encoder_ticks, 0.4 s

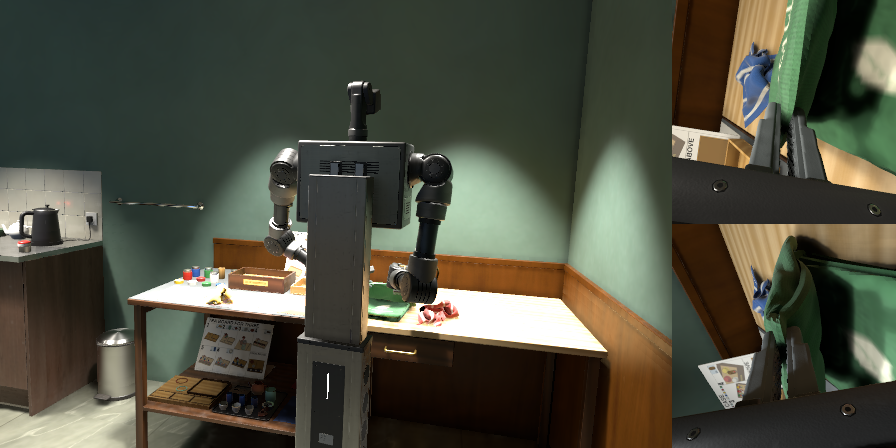R joints -10 -2 -28 101 23 -30 85, 493 -96 930, 86 11 -49, -49 -1 -87, 7. L joints 34 22 -105 96 54 -45 -39, 492 45 931, 83 -32 -46, -49 -1 -87, 8. Torso joints 943. Base. Camera -1461 -421 1423, 95 30 -12, 31 -95 3
1930,2023,1735,3197,2313,1712,3014,7,2438,2301,855,3138,2659,1531,1600,8,943,0,0,2048

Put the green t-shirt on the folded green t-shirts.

1883,2035,1726,3162,2308,1813,3035,4,2386,2278,821,3087,2735,1587,1569,7,944,0,0,2048
